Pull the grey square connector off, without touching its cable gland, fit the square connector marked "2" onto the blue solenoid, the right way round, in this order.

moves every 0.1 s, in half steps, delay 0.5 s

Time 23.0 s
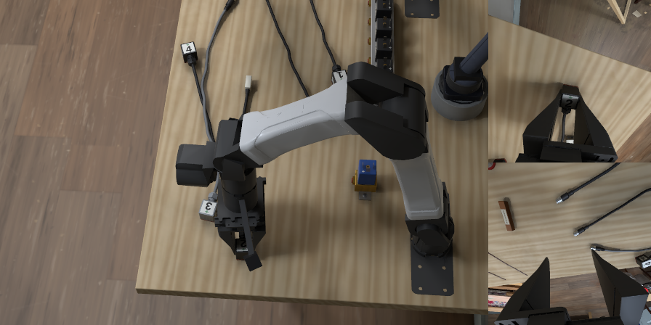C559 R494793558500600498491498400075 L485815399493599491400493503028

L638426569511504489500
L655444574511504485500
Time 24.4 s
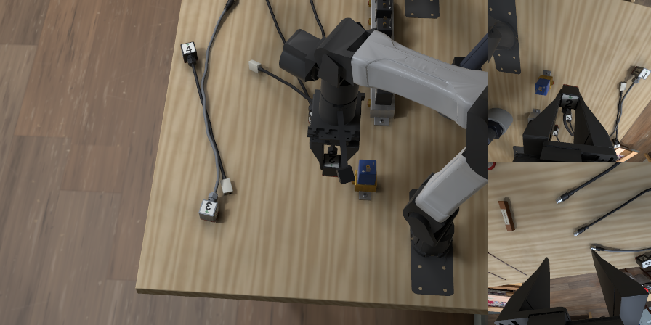C559 R494793558500600498491498400075 L527787430492600504402492518028

L508538516
L504526516506494498500
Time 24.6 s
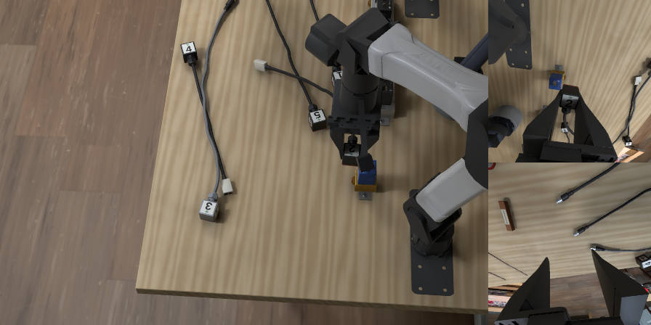C559 R494793558500600498491498400075 L536789435495600505402494520028

hold
hold
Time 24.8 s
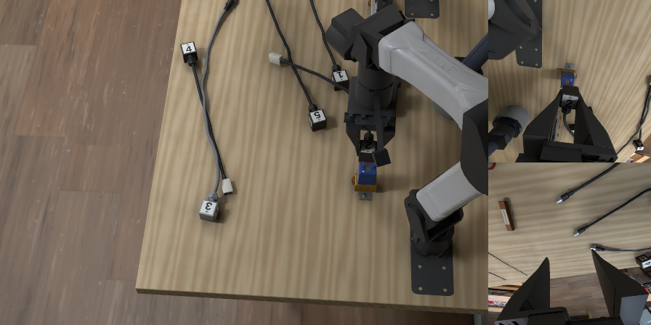C559 R494793558500600498491498400075 L541792436497600504402496518028

hold
hold
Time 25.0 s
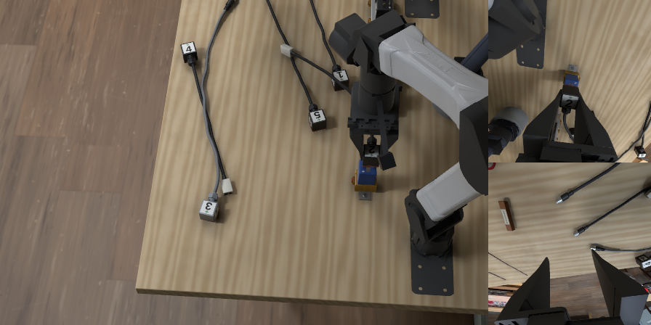C559 R494793558500600498491498400075 L541795436497600504401496515028

hold
L504512505504496499500
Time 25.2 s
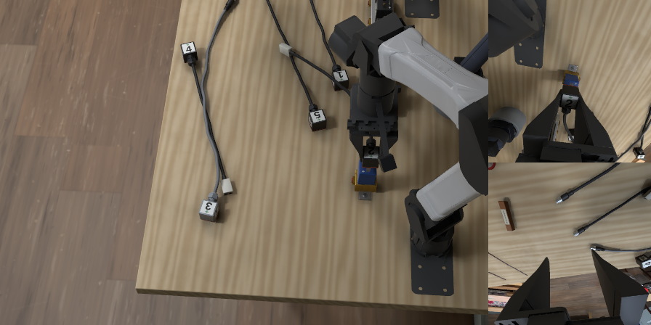C559 R494793558500600498491498400075 L541796437496600505401496514028

L499512503506494500500
L498516501508492499500
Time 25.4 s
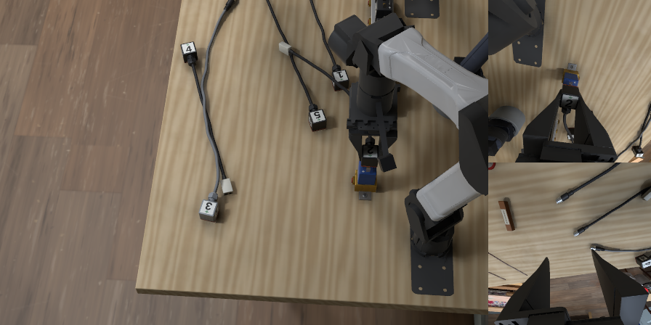C559 R494793558500600498491498400075 L541796437496600506401495514028

L499516503509494501500
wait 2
L501506508
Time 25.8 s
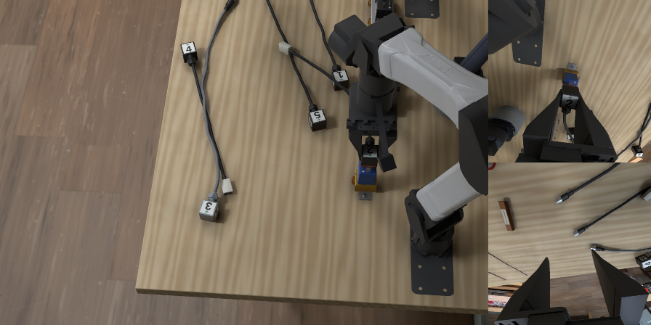C559 R494793558500600498491498400075 L541796437496600506401495513028

L500506506508496499500
hold
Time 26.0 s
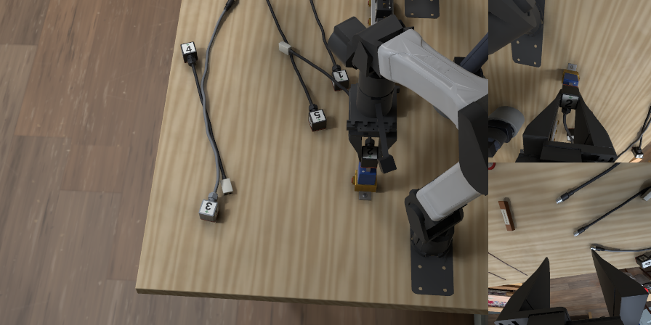C559 R494793558500600498491498400075 L540797437496600506401495512028

hold
hold
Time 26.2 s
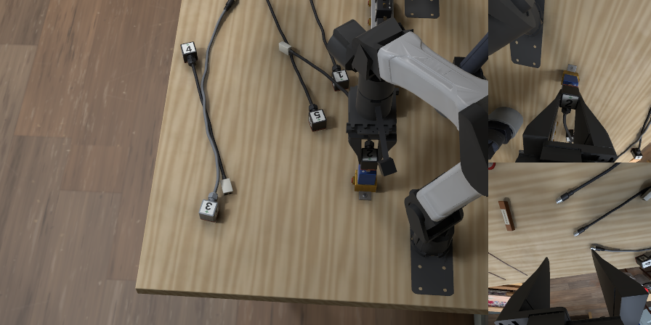C559 R494793558500600498491498400075 L540797437495600506401495512028

hold
L505504507
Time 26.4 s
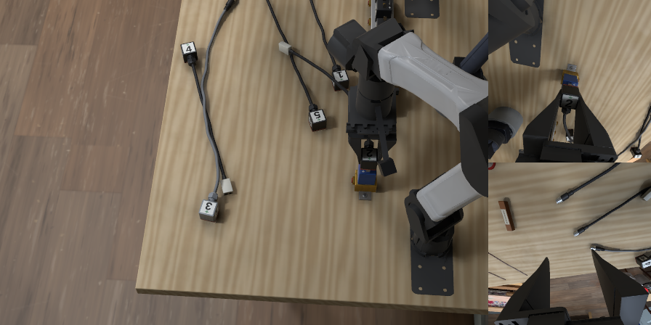C559 R494793558500600498491498400075 L540798437495600507401494512028

L507506506508498499500
hold
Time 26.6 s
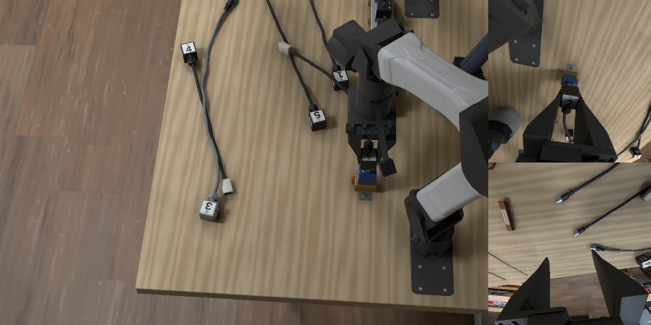C559 R494793558500600498491498400075 L540798437495600507401494511028

L508504505
hold
hold
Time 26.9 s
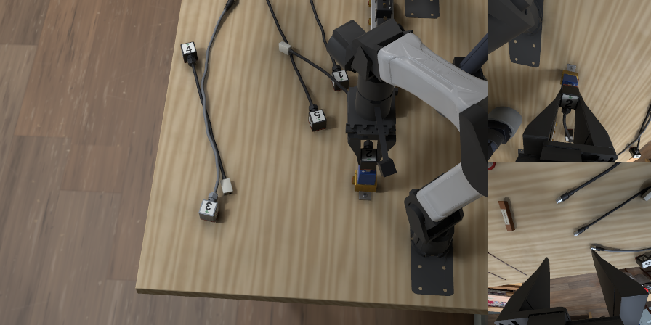C559 R494793558500600498491498400075 L540798437495600507401494511028

hold
hold
hold
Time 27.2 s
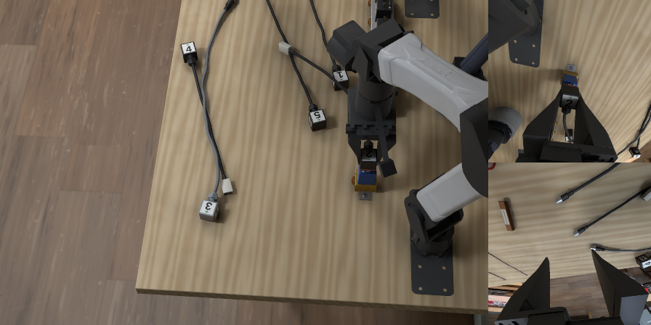C559 R494793558500600498491498400075 L540798437495600507401494511028

hold
hold
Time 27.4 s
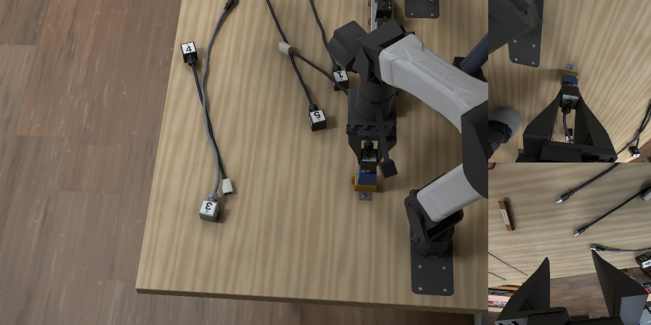C559 R494793558500600498491498400075 L540798437495600508401494511028

hold
L506504504507500497500
hold
hold
L507504506
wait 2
L506504504506498498500
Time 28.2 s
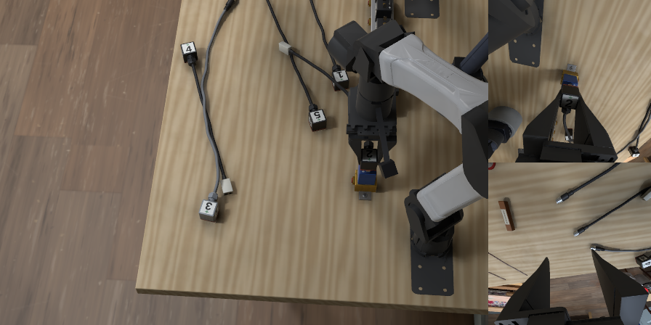C559 R494793558500600498491498400075 L540797437495600508401494511028

L506506504506496498500
L507506506
hold
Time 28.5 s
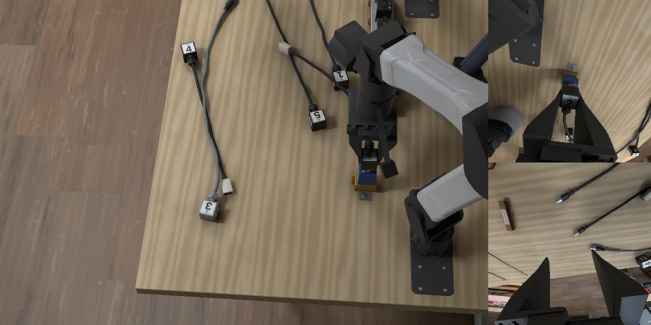C559 R494793558500600498491498400075 L541797437495600508401494511028

hold
hold
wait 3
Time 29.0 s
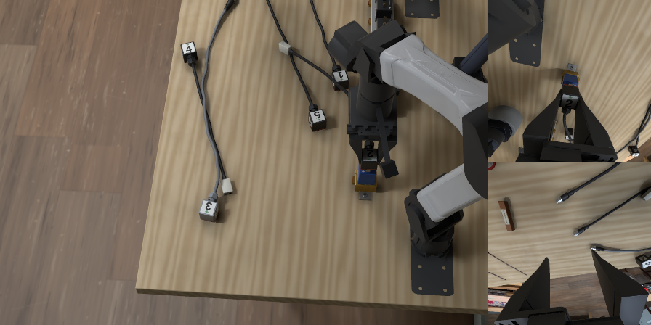C559 R494793558500600498491498400075 L541797437495600508401494511028

L504506505506502498500
L502504506506504498500
L500504506506506498500
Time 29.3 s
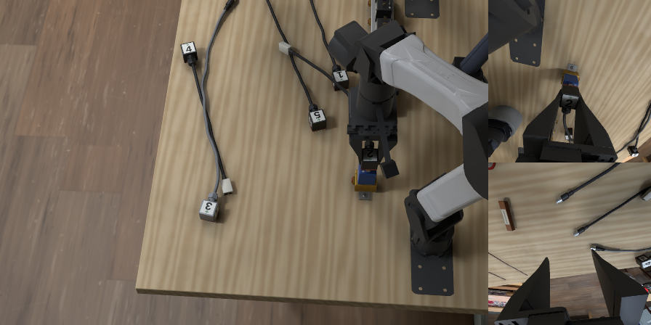C559 R494793558500600498491498400075 L541797437495600508401494510028

hold
hold
L503504507
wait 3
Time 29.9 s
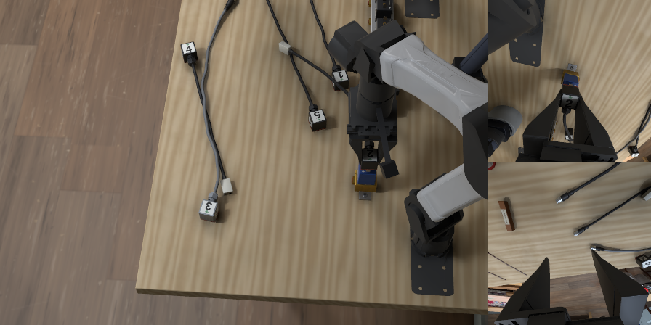C559 R494793558500600498491498400075 L541797437495600508401494511028

hold
L502502506506504500500
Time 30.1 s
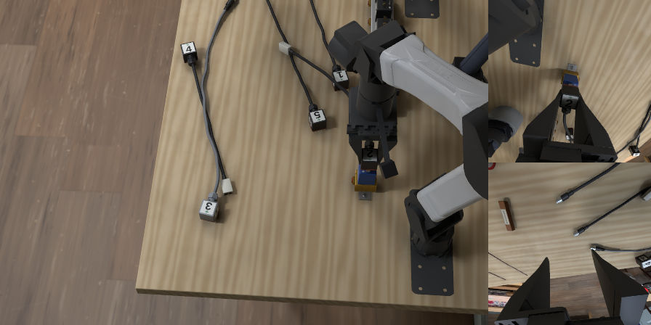C559 R494793558500600498491498400075 L540797437495600508401494512028

hold
L504502505
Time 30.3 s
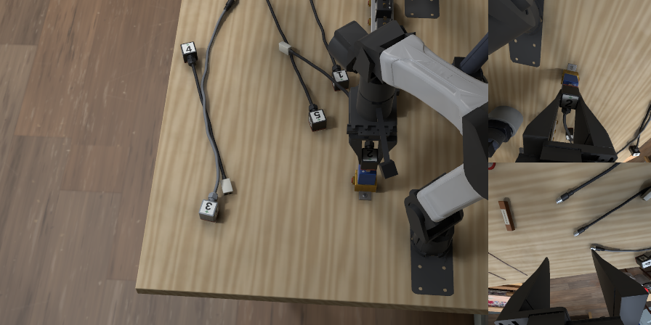C559 R494793558500600498491498400075 L540797437495600508401494512028

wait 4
L504504505506502498500
hold
hold
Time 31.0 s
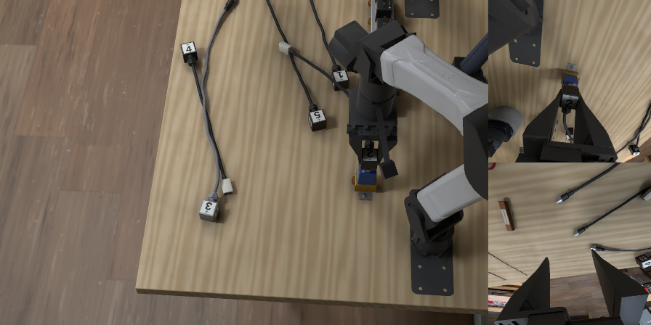C559 R494793558500600498491498400075 L540797437495599509401494512028

L504508505503502497500
L502512506500502496500
L502512506498502494500
L502514506
L504522509500502494500
L505526513
L506526515504502494500
hold
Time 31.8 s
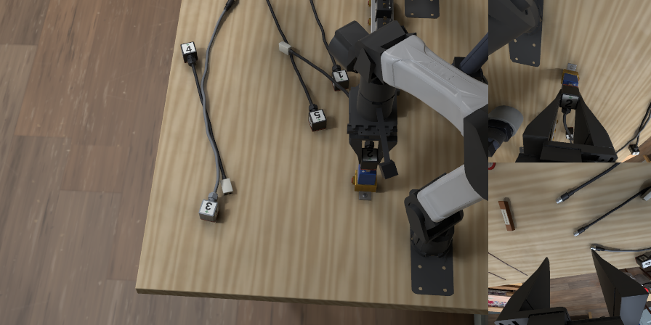C559 R494793558500600498491498400075 L540797437495599509401494512028

L505522513
hold
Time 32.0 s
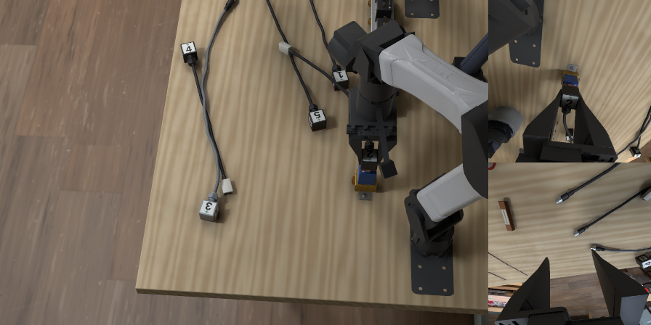C559 R494793558500600498491498400075 L540798437496600507401495512028

hold
L502524512502500499500
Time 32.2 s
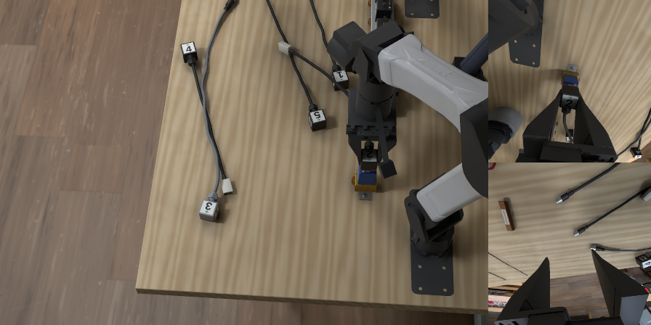C559 R494793558500600498491498400075 L541799437496600507401495512028

L502528510501500502500
L501534513
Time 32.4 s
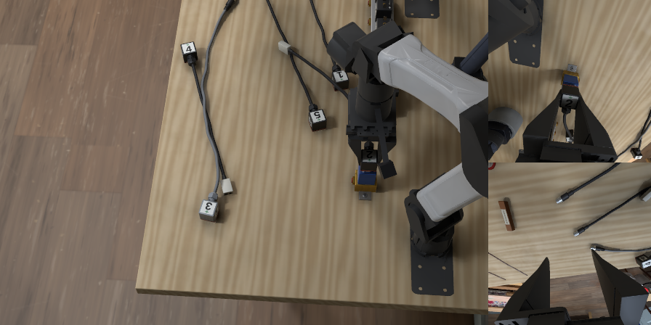C559 R494793558500600498491498400075 L541799437496600507401495512028

L501540515
L503546518
L504552522504498499500
L505554524
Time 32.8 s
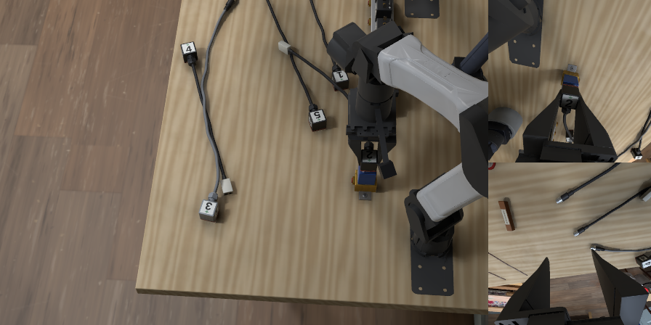C559 R494793558500600498491498400075 L541799437496600507401495512028

L505552524505500496500
hold
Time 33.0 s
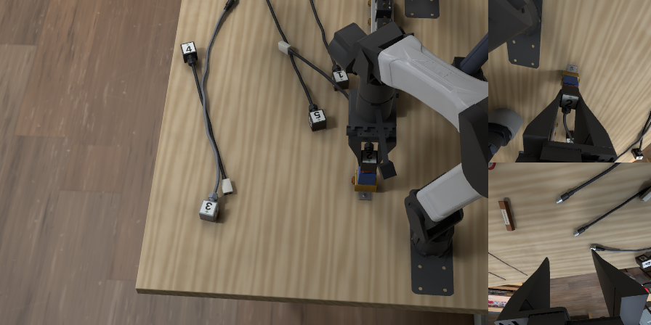C559 R494793558500600498491498400075 L541799437495600507401494513028

L504544522
L504526511501500497500
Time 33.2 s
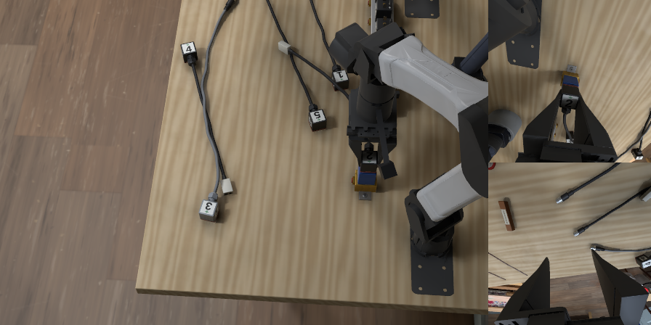C559 R494793558500600498491498400075 L541800437494600506401493513028

L504508500497498499500
L499492496496498501500
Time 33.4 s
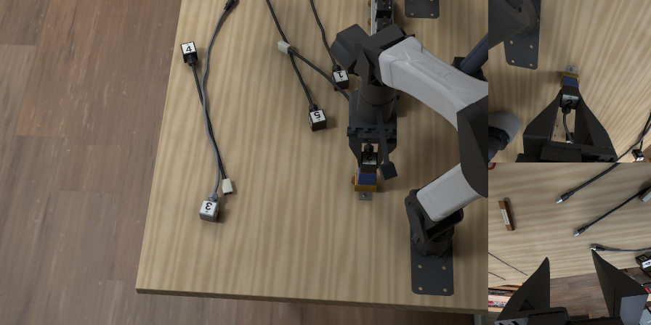C559 R494793558500600498491498400075 L541801437494600506401493513028

L493480494496498506500
L492478495
hold
hold
L496486500
L496490501499498503500
L496492501
hold
hold
L496492500499498503523
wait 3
L497478499
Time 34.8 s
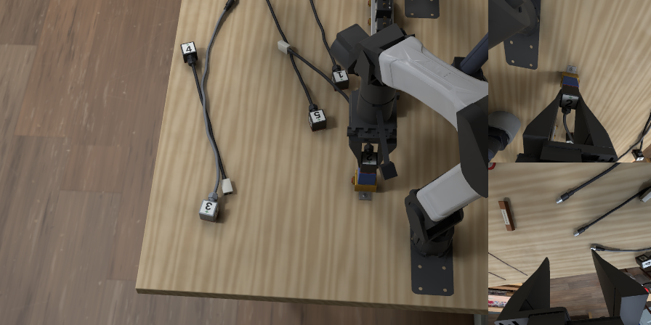C559 R494793558500600498491498400075 L541800437494600505401493513027

L496454500501498504500
L497420497505498507500
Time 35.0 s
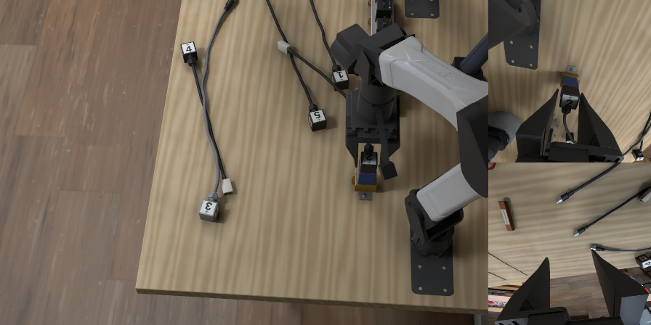C559 R494793558500600498491498400075 L541800437494600505401493513050

L496384495507498508500
L501372491508498510500
L507380485505498509500
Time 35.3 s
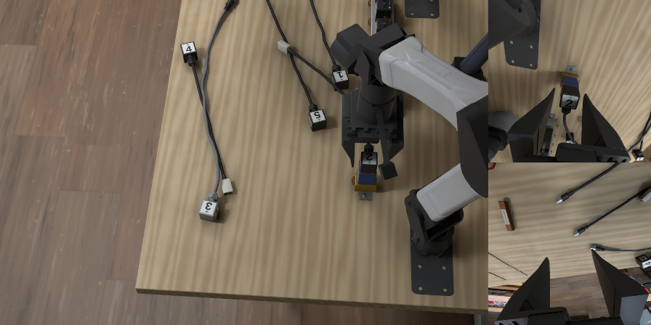C559 R494793558500600498491498400075 L541800436494600505401493513050

L513410478500498506500
L513446473
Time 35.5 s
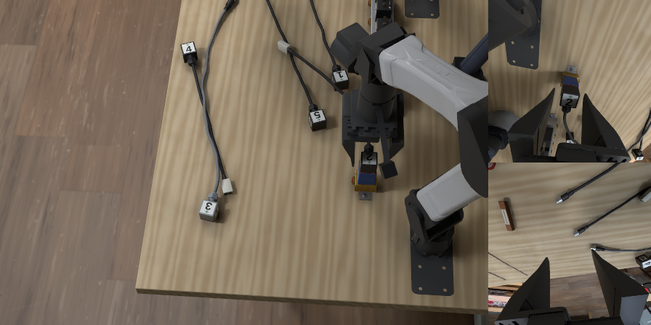C559 R494793558500600498491498400075 L540797437493600506401493513050

hold
hold
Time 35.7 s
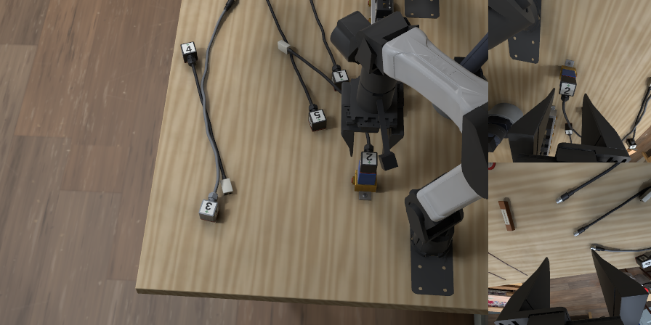C559 R494793558500600498491498400075 L539786439490599512401488512050

hold
hold
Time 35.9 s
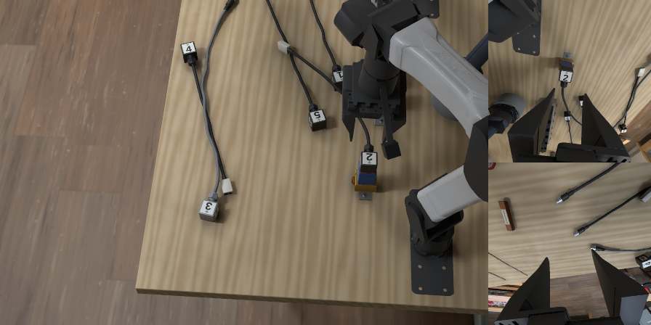C559 R494793558500600498491498400075 L539781439489598514402487512050

hold
L498486494
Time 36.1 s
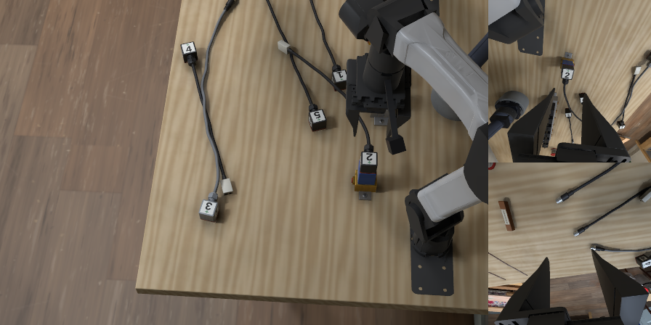C559 R494793558500600498491498400075 L540779438489599512402488512050

hold
hold
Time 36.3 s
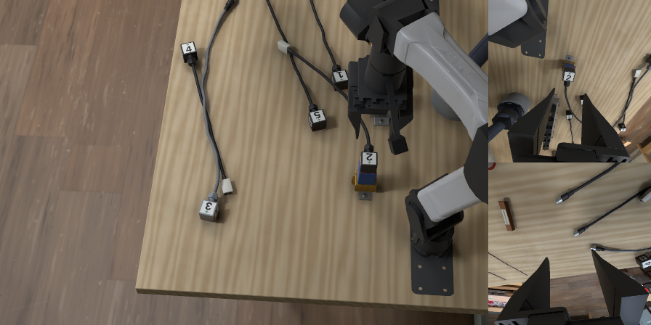C559 R494793558500600498491498400075 L541779437490599510401489512050

hold
hold
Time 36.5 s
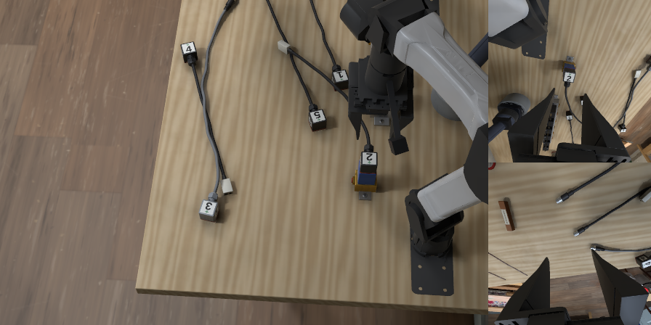C559 R494793558500600498491498400075 L541779437490599510401489512050

hold
hold
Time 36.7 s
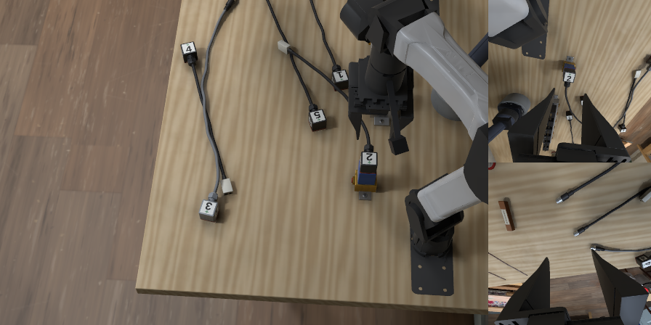C559 R494793558500600498491498400075 L541779437490599510401489512050

hold
hold
